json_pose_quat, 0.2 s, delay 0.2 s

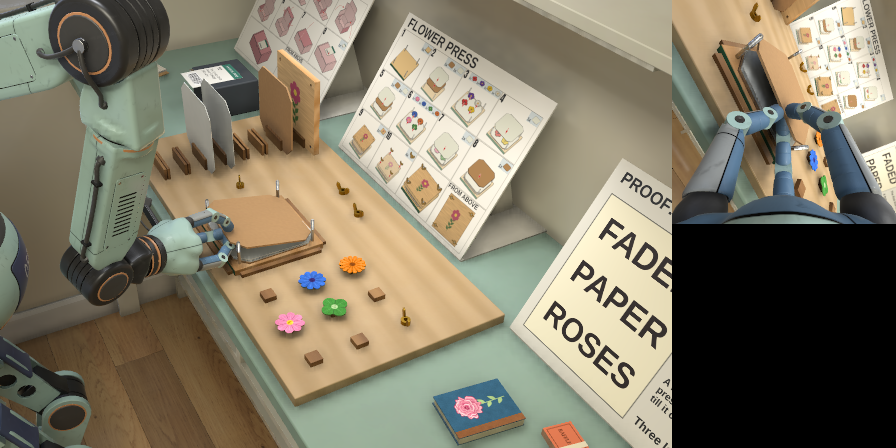R 382 -84 862, 82 49 -30, 57 -69 45, 1, tips 0 -8 146, 9 5 147, -7 3 145. Base. Camera 161 -1090 1632, 31 75 -59, 93 -36 3
{"arm": {"position": [0.382, -0.084, 0.862], "rotation": [0.014, -0.702, -0.396, -0.591], "gripper": 0.001, "thumb": [0.000, -0.008, 0.146], "index": [0.009, 0.005, 0.147], "middle": [-0.007, 0.003, 0.145]}, "base": [0.000, 0.000, 0.000]}

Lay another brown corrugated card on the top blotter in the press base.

{"arm": {"position": [0.380, -0.084, 0.859], "rotation": [0.003, -0.724, -0.425, -0.544], "gripper": 0.000, "thumb": [0.000, -0.006, 0.145], "index": [0.006, 0.003, 0.146], "middle": [-0.004, 0.002, 0.144]}}
